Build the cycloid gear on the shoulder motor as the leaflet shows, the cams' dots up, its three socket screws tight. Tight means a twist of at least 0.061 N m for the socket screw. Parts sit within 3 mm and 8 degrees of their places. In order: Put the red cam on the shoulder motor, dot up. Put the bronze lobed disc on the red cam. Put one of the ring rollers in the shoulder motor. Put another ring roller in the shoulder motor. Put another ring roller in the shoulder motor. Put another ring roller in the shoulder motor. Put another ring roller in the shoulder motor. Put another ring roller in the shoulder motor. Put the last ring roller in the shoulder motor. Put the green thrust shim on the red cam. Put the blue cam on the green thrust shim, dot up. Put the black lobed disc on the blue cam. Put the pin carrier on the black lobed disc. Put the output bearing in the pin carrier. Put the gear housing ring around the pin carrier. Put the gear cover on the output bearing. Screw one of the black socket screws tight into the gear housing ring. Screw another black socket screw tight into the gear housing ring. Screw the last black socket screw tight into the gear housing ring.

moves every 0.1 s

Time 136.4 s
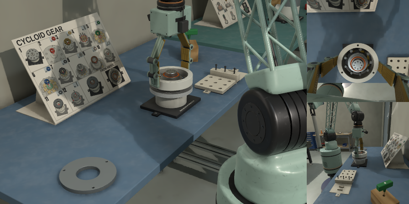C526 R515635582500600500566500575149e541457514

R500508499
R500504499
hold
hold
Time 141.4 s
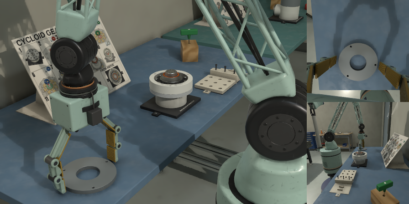C526 R457658475500600500566500575160e490461466

R500499500500500500460
R500500500500500500460
R500500500500500500490
R501498502500500500490
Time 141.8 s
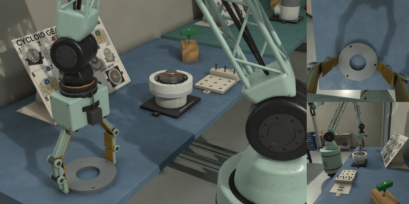C526 R457658475500600500566499575149e490461466

R503489505500500500490
R508481514500501501500
R517476530500504501500
R524478545500505500500
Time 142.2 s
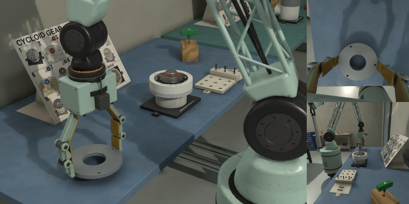C526 R462650485499600499569501573149e499456469

R528480550500505499500
R528482550502506498500
R528481549503506498500
R527481548503506498500
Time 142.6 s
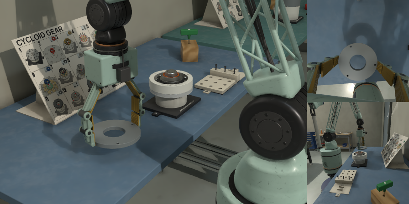C526 R474642506498600498574503567149e515452479

R528481549503506498500
R528481551503505497500
R529480552503505497500
R529480553503506498500
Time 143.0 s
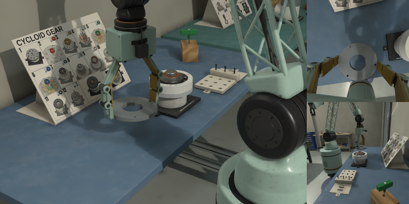C526 R486634529498600498579503561149e528449485

R530480554502506498500
R531479555502506497500
R531479556503506497500
R531479556503506497500
